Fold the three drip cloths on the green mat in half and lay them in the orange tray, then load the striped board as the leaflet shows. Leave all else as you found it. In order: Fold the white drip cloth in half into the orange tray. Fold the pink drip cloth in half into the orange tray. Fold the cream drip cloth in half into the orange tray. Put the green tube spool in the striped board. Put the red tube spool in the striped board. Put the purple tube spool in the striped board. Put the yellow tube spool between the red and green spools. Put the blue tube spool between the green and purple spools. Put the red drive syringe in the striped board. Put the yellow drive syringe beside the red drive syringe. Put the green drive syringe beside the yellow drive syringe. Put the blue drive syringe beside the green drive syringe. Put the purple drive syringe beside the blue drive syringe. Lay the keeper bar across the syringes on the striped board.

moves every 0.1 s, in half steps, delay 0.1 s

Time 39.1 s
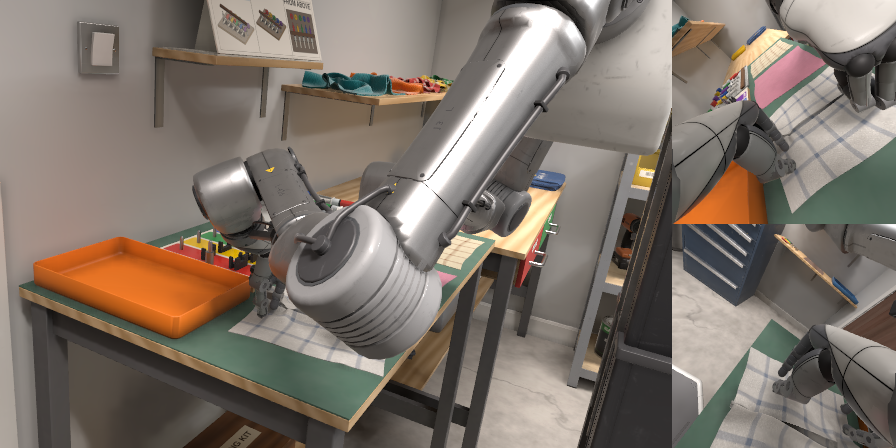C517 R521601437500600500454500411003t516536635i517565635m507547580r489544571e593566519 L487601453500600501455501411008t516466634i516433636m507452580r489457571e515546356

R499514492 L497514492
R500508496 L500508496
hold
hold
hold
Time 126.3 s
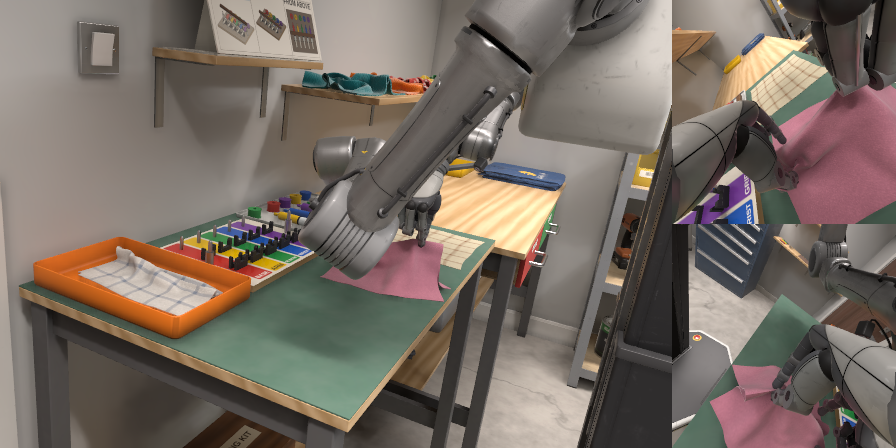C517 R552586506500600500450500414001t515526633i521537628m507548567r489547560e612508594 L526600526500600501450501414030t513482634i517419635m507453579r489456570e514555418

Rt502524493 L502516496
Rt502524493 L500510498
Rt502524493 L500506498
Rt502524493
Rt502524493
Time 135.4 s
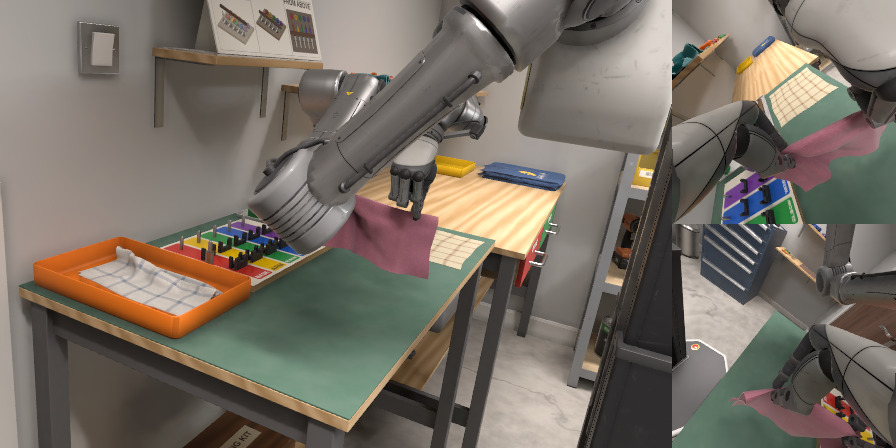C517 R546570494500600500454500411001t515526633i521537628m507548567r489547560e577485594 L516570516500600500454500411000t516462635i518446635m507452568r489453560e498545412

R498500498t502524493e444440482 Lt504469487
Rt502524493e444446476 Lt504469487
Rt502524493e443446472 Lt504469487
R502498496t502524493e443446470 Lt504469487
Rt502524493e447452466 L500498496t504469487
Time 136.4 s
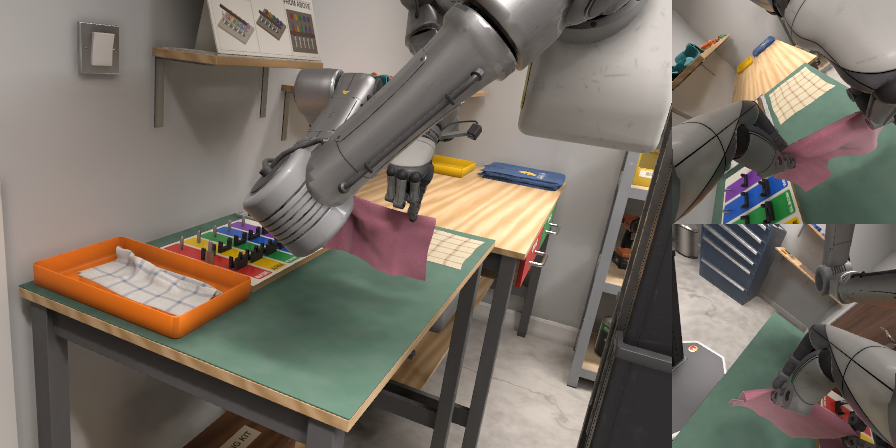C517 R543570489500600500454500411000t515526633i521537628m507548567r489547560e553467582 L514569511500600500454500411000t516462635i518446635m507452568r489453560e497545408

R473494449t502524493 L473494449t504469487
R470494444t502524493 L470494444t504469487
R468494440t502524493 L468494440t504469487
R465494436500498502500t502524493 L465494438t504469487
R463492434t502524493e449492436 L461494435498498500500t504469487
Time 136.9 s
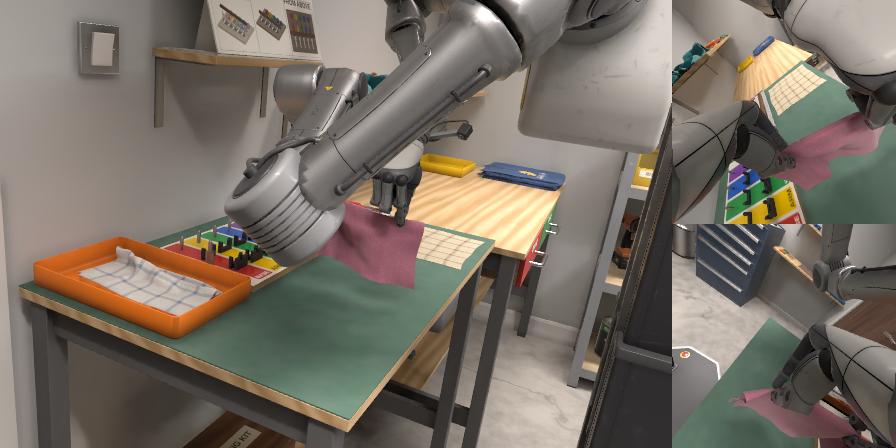C517 R535569476501600500454501411000t515526633i521537628m507548567r489547560e540467570 L506568498500600501454500411000t516462635i518446635m507452568r489453560e495543394

R459492433500500502500t502524493 L457492433t504469487e493484437
R455492431t502524493 L457492431t504469487
R455492429t502524493 L455494429t504469487
R453490431t502524493 L453492431t504469487
R451492430t502524493 L451492430t504469487
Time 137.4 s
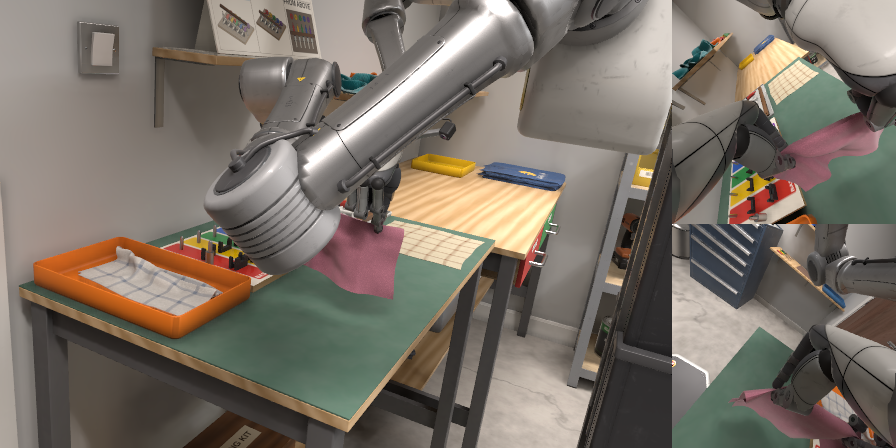C517 R524567458501600501455501411000t515526633i521537628m507548567r489547560e528464552 L495567480500600500455500411000t516462635i518446635m507452568r489453560e493538377

R449492430t502524493e470488428 L449492430t504469487
R449490432498500504500t502524493 L447494432502500502500t504469487
R445490436495500508500t502524493 L445494434503500506500t504469487
R436490443493500509500t502524493 L436494441503500508500t504469487
R427490452491500509500t502524493 L427492450503500510500t504469487
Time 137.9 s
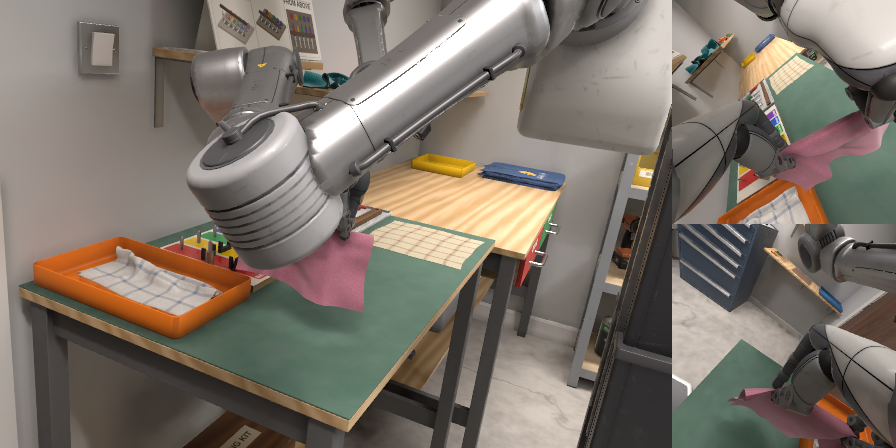C517 R509565440498600499455498411000t515526633i521537628m507548567r489547560e520462535 L480565462497600502455501411000t516462635i518446635m507452568r489453560e493529360

R418490461489500509500t502524493 L416492459503500510500t504469487e497476475
R411490468489502511500t502524493 L411492464505500511500t504469487
R406490476491502511500t502524493 L407492470505500513500t504469487
R404492479491500511500t502524493 L404494473505498513500t504469487
R405494484491500509500t502524493 L406494480505498511500t504469487
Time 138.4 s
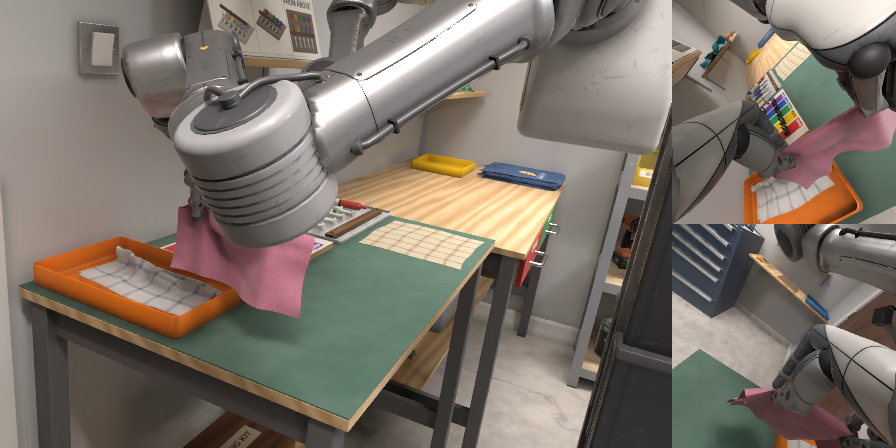C517 R486563431491599492455488411000t515526633i521536628m507548567r489547560e518467529 L457564453488599506454500411000t516462635i518446635m507452568r489453560e492522353

R409494488491502509500t502524493 L411494484505500511500t504469487
R413494490493502509500t502524493 L415494487503500510500t504469487
R418498493493500509500t502524493 L421496487503500510500t504469487
R424500494495500506500t502524493 L427500490t504469487
R428504496t502524493 L430502494t504469487
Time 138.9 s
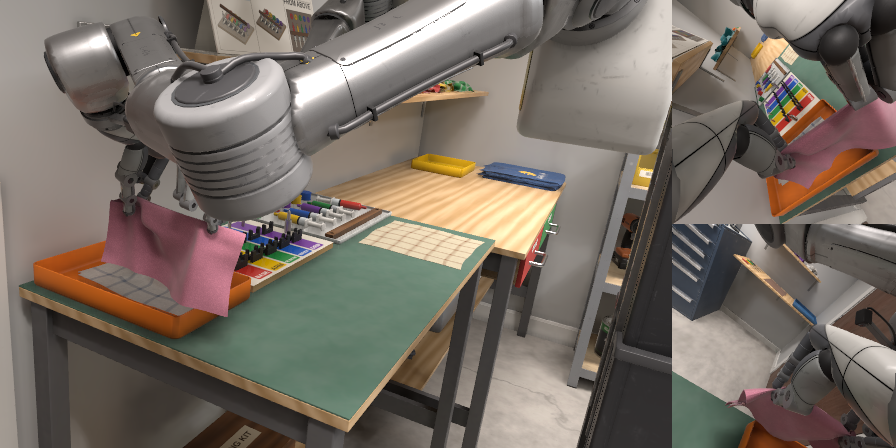C517 R463562427485598485456480412000t515526633i521536628m507548567r489547560e517475524 L434563449481598510455500411000t516462635i518446635m507452568r489453560e487519357

R434506499t502524493 L434506497t504469487
R437510501t502524493 L438508499t504469487
R441510504t502524493 L443508502t504469487
R447510506t502524493e501538458 L447508504t504469487
R455508505t502524493e502538460 L455508505t504469487
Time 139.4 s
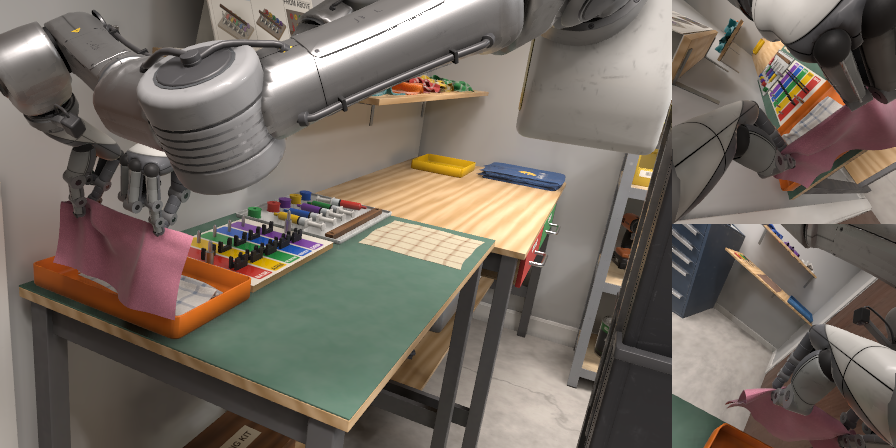C517 R446565426485598485456480413000t515526633i521536628m507548567r489547560e516479514 L417566448481598510454501411000t516462635i518446635m507452568r489453560e481516367

R461510506t502524493 L461508506t504469487
R467506504t502524493 L469506505t504469487
R475504505t502524493 L475504503t504469487
R490500503t502524493 L488500503t504469487
R500498502t502524493 Lt504469487
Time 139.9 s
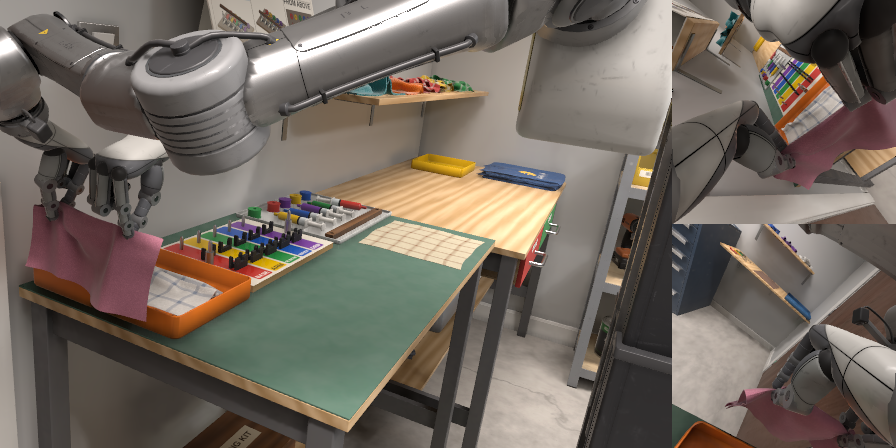C517 R436567427485598485456480413000t515526633i521536628m507548567r489547560e517486506 L407568449481598510455500411000t516462635i518446635m507452568r489453560e476515376

Rt502524493 Lt504469487
Rt502524493 Lt504469487
Rt502524493 Lt504469487
Rt502524493 Lt504469487
R506498503t502524493 Lt504469487
R508496505t502524493 L506496503t504469487
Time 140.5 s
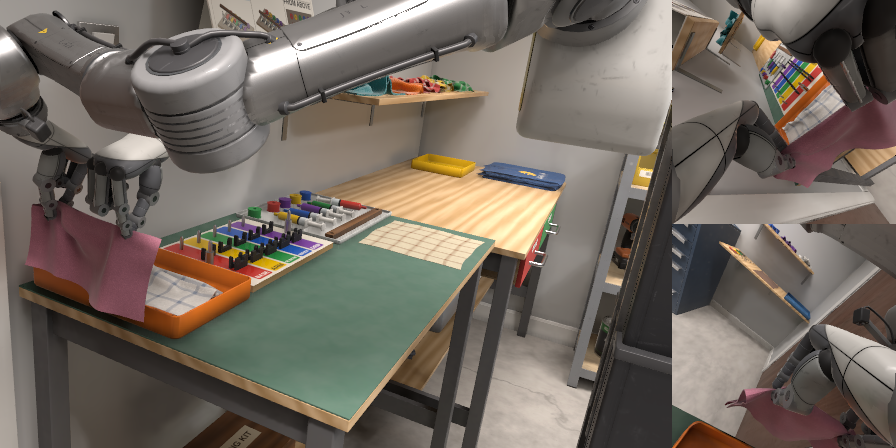C517 R436567427484598485456479413000t515526633i521536628m507548567r489547560e517487505 L407568449480597510455500411000t516462635i518446635m507452568r489453560e476514377

Rt502524493 Lt504469487
R506496503t502524493 Lt504469487
Rt502524493 Lt504469487
Rt502524493 Lt504469487
Rt502524493 Lt504469487
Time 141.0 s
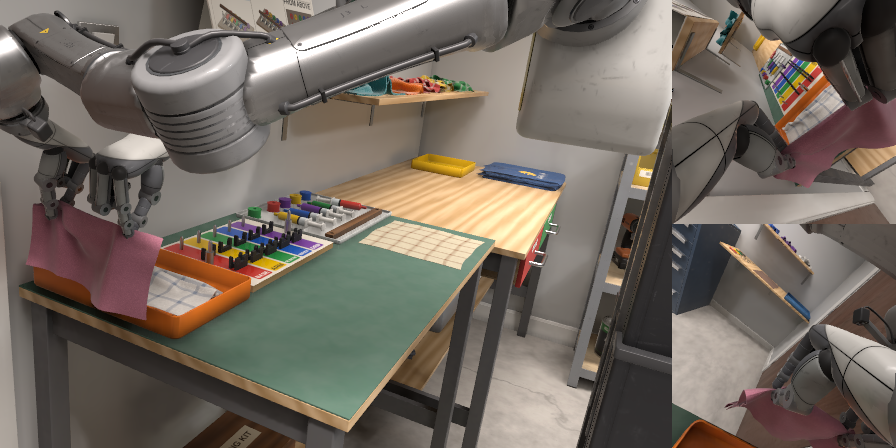C517 R436567428484598485456479413000t515526633i521536628m507548567r489547560e517486506 L407568449480597510455500411000t516462635i518446635m507452568r489453560e476514377

Rt502524493 Lt504469487
Rt502524493 L504498502t504469487
Rt502524493 Lt504469487
Rt502524493 Lt504469487
Rt502524493 Lt504469487
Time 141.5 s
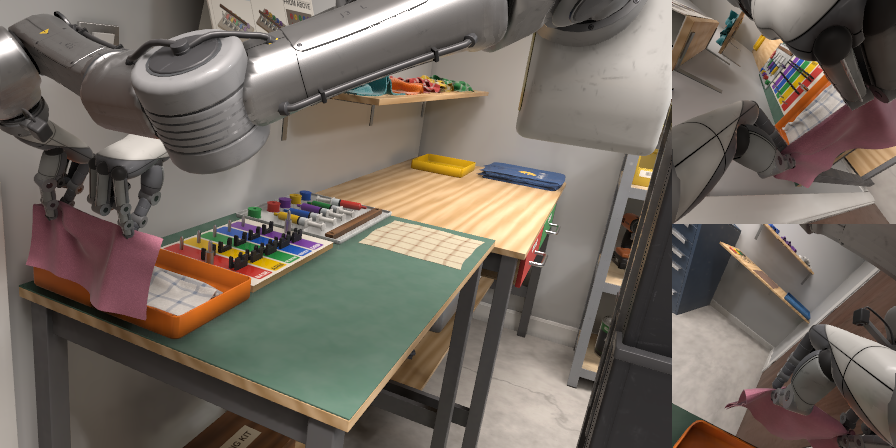C517 R436567428484598485456479413000t515526633i521536628m507548567r489547560e517486506 L407568450480598510455500411000t516462635i518446635m507452568r489453560e476514377

Rt502524493 Lt504469487
Rt502524493 Lt504469487
Rt502524493 Lt504469487
Rt502524493 Lt504469487
Rt502524493 Lt504469487
R504502502t502524493 L502502500t504469487
R502510504t502524493 L502508502t504469487
R501516506t502524493 L501514506t504469487
R501518508t502524493 L499518508t504469487
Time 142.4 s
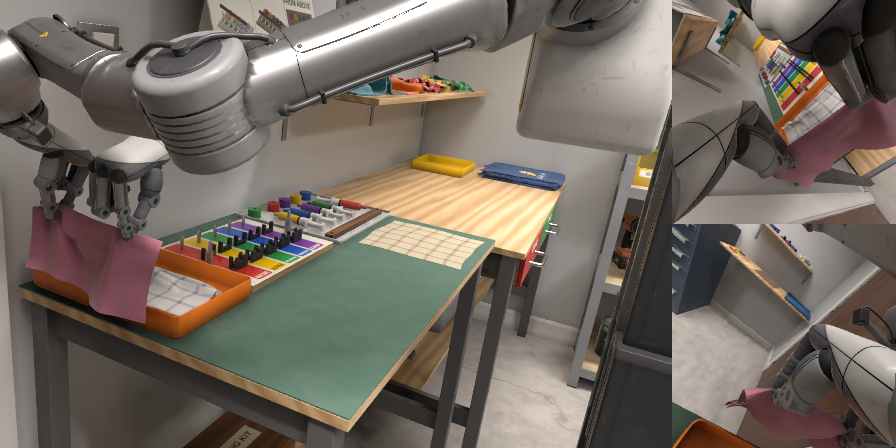C517 R436569428484598485456479413000t515526633i521536628m507548567r489547560e517487505 L407570450480598510455500411000t516462635i518446635m507452568r489453560e476515377

R501520510t502524493 L499522508t504469487
R503524510t502524493 L501522510t504469487
R503524512t502524493 L501524512t504469487
R504526515t502524493 L502524514t504469487
R504524519t502524493 L504524517t504469487
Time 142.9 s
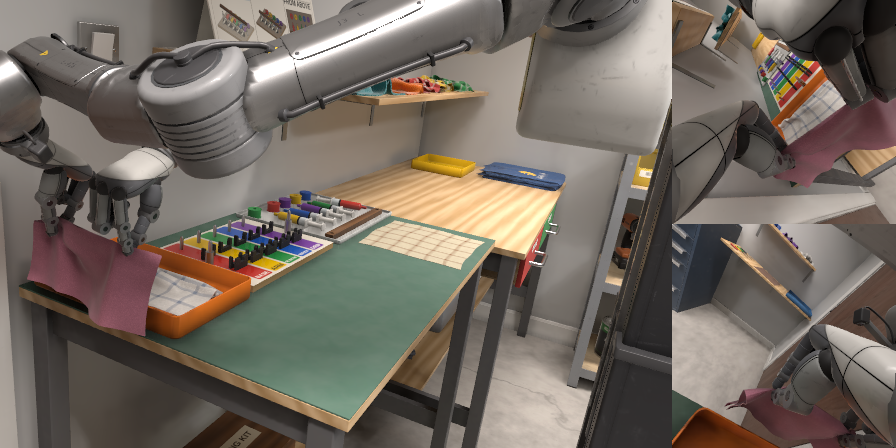C517 R435575430484598485456479413000t515526633i521536628m507548567r489547560e518494504 L406576452480598510455500411000t516462635i518446635m507452568r489453560e476517382

R508524521t502524493 L504522519t504469487
R509520525t502524493 L507522525t504469487
R515520530t502524493 L513520530t504469487
R518518536t502524493 L516518534t504469487
R520518540t502524493 L520518538t504469487
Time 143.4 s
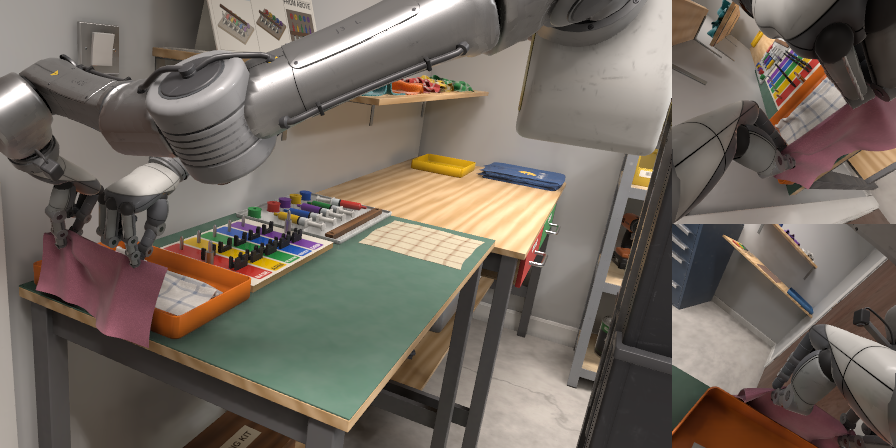C517 R436582436484598485456479413000t515526633i521536628m507548567r489547560e520499507 L407583458480598510455500411000t516462635i518446635m507452568r489453560e476519387

R522520543t502524493 L522518541t504469487
R522518541t502524493 L522518541500500502500t504469487
R522518541502500498500t502524493 L520518538498500504500t504469487
R522520537507500495500t502524493 L522518539494500503500t504469487
R520520534511500493500t502524493 L522516539491500505500t504469487
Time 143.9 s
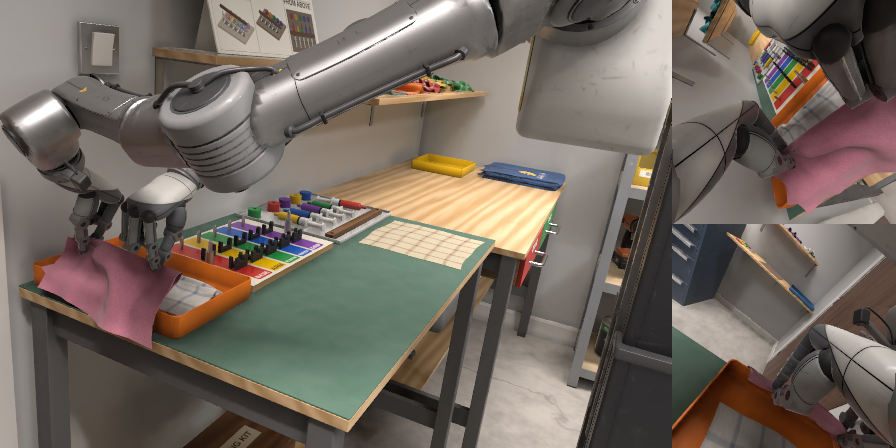C517 R441587447485598486456481413000t515526633i521536628m507548567r489547560e521501518 L411588468479597509455498411000t516462635i518446635m507452568r489453560e478523393

R518520534513500493500t502524493 L522516539491500507500t504469487
R518518534513500495500t502524493 L522518539491500507500t504469487
R519518532511500495500t502524493 L520518536489500505500t504469487
R519518530509500495500t502524493 L521516532491500505500t504469487
R519518528509500495500t502524493 L519516530494500503500t504469487
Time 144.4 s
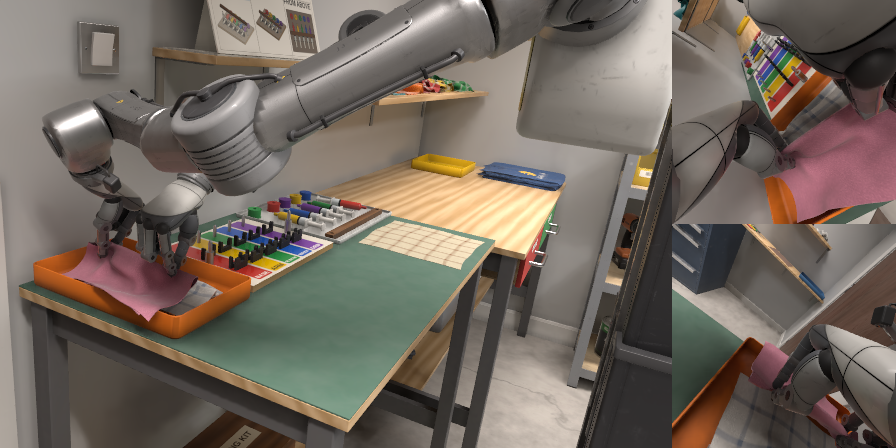C517 R445593455490599496455491411000t515526633i521536628m507548567r489547560e521497520 L416593477475597500455489412000t516462635i518446635m507452568r489453560e479525400

R517516526t502524493 L519516528496500504500t504468487
R517516526t502524493 L517516526t504468487
R516516524t502524493 L516514524t504469487
R514514522t502524493 L514512522t504469486
R512512519t502524493 L512510519t504469486
